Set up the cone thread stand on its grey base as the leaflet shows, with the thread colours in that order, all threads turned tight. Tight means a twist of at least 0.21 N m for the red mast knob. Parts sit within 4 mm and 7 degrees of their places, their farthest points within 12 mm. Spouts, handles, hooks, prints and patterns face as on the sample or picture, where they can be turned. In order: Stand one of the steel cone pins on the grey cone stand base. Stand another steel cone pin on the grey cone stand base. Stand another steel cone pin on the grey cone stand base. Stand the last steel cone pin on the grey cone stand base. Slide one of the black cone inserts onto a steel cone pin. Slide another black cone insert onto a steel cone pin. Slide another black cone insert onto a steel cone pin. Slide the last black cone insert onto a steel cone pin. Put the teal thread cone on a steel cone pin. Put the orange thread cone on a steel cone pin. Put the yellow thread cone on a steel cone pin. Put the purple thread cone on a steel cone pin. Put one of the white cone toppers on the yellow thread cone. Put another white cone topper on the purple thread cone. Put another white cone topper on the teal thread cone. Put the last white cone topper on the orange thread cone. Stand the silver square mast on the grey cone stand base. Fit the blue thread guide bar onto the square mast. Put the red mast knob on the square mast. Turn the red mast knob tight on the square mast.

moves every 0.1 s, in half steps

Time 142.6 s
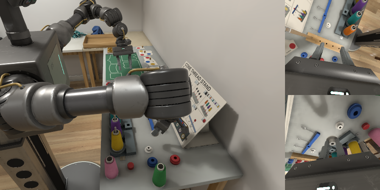C535 R513641384463591518457500410021e513547323 L476608474514590460406500467053e418537541

R403428483501474503500
R400432483501474503500
R397436484499476502500e481446482
R395438485500476500500e479448488
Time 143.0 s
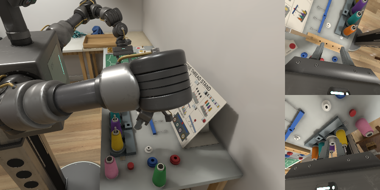C535 R493628380460591511473500404021e509536317 L476608474514590460406500467053e418537541

R396444483499476502500e481454489
R400454483501476503500e484464494
R412470484501480503500
R441498491501484503500
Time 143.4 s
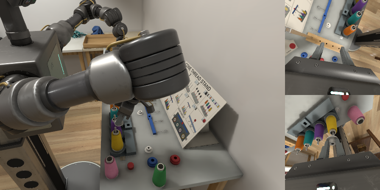C535 R474620377459591505488500401021e506528315 L476608474514590460406500467053e418537541

R467520495499488502500
R487522498
hold
hold
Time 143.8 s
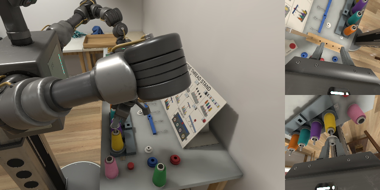C535 R472623377458591503492500400021e507530318 L476608474514590460406500467053e418537541

hold
R500504500
R502510501
R502516501
